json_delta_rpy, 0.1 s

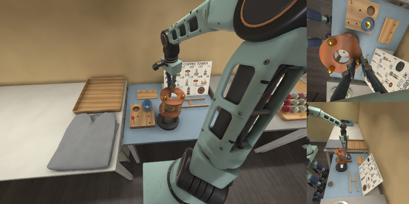R 495 -17 316, 8 -14 -99, 89 46 1, 20. Base. Camera -3 129 764, 64 -5 -76, -8 -100 0

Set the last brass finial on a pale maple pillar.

{"arm": {"grip": 0.22}}
